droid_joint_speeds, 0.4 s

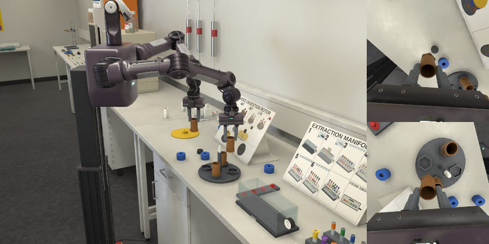R joints 98 0 -125 54 -65 26 52, 600 -43 178, 0 0 -100, -100 -10 0, 37. L joints 109 43 -122 118 -67 3 56, 411 177 197, 0 0 -100, 96 -27 0, 36. Torso joints 927. Base. Camera 539 -1672 810, -10 94 -32, 100 9 -2

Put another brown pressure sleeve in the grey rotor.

[-0.10, 0.14, -0.10, -0.03, 0.12, -0.03, -1.48, 1.00, 0.00, 0.00, 0.00, 0.00, 0.00, 0.00, 0.00, 0.76, 0.000, 0.000, 0.000, 0.000]
